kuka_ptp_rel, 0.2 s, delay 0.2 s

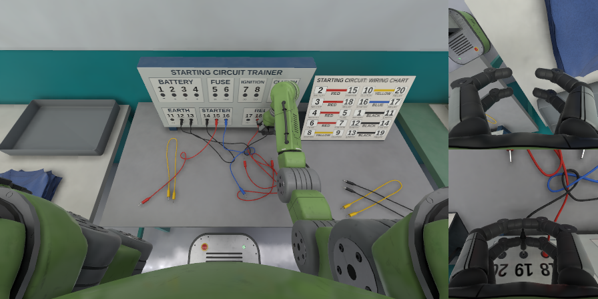R joints 1 10 41 54 43 -124 -48, 595 -201 903, 10 0 -100, 0 100 0, 0, tips 18 -5 128, 18 4 128, -18 10 131, -18 -11 131. L joints 71 3 68 38 129 142 -62, 252 643 976, 7 -4 -100, 45 89 -1, 33, tips 19 25 131, 18 -24 131, -18 -24 131, -18 24 131. Torso joints 764. Base. Head 0 60. Camera 99 2 1594, 50 0 -87, 0 -100 0

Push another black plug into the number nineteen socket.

R: PTP_REL {A1 0.05, A2 1.27, A3 -0.69, A4 -0.96, A5 -0.31, A6 0.53, A7 -0.37}
R: GRIP(0.2)
L: PTP_REL {A1 -0.08, A2 0.10, A3 -0.11, A4 -0.03, A5 0.00, A6 -0.05, A7 0.10}
L: GRIP(32.9)
